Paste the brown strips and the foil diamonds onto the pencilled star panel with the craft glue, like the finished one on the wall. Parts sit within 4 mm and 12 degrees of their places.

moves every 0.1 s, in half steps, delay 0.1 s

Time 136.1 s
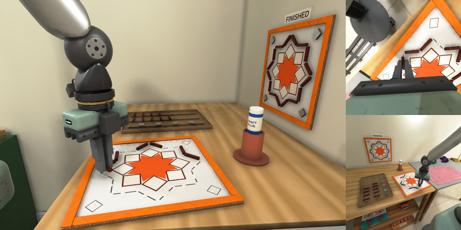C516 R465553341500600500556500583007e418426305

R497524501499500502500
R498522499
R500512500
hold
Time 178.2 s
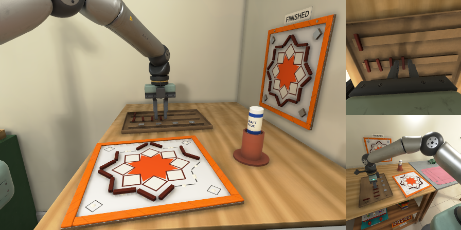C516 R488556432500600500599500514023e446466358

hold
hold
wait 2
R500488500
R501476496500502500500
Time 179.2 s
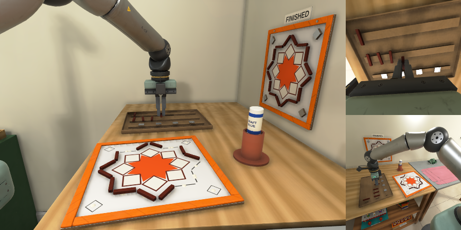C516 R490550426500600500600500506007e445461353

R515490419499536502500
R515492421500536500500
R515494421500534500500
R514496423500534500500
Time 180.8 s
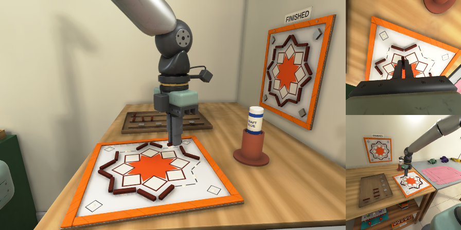C516 R502548357500600501554500416007e437437322

R514508423499534502500
R515510425500534500500
R512512435498530499500
R508514448500522500500
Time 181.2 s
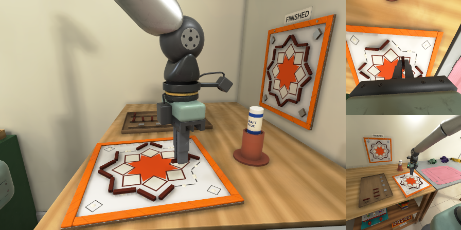C516 R505550340500600501530501405007e437437317

R506512466500512500500
R504510480500506500500
R502508494
R501504498
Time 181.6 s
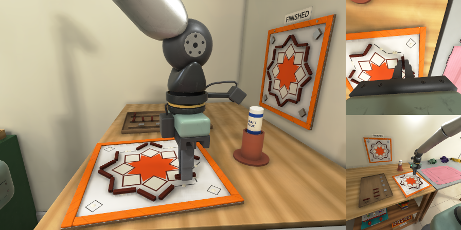C516 R507553332500600501519501402007e439437314

hold
hold
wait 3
R500510500498502499500
R500520500
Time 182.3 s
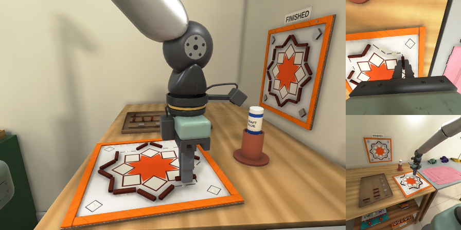C516 R507553332500600501519501402007e439437314

R499520502
R500512500
hold
hold
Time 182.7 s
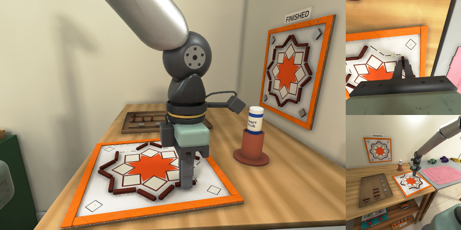C516 R507557332500600500518500402007e441439315

R500502500500500500511
hold
R500498500
R500486500
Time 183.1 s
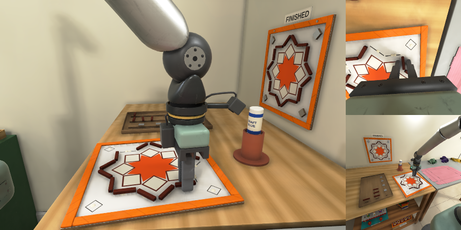C516 R507557332500600500518500402018e441439315

R499474504500498500506
R489472528500490500500
R478476558500482500500
R466480582500472500500
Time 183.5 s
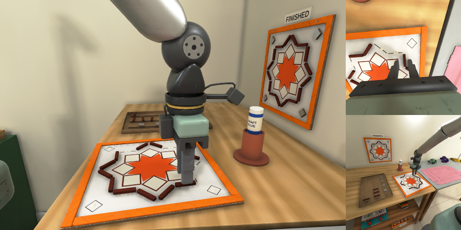C516 R506553335500600500521500402024e438437316

R462484593500466500500
R460490599500464500500
R460492599500462500500
R459492598500462500500
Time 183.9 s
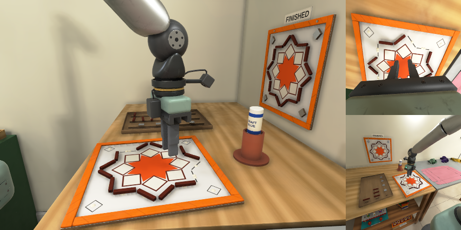C516 R498549354500600500544500410024e434435321

R461494597500464500500
R461496597500464500500
R461498597502462501500
R461496597502462501500
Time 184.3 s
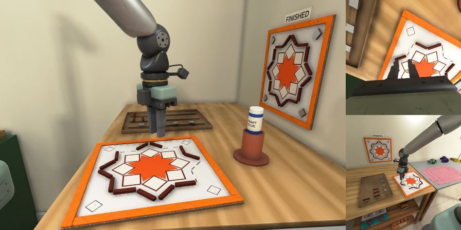C516 R489548376501600499568499427024e432437328

R462498595500462500500
R462500595500464500500
R462500593500464500500
R462500595500462500500
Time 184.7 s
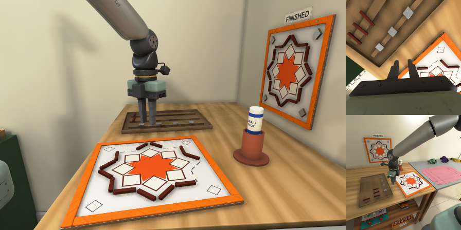C516 R480547397500600500586500449024e433440337

R462502595500462500500
R462504595500464500500
R461504597502464501500
R461506597502462501500
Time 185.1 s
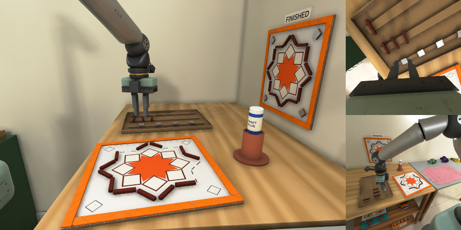C516 R471548418500600499597500476024e434447348

R462510593500464500500
R468512580500470500500
R476514564500476500500
R484512539500486500500
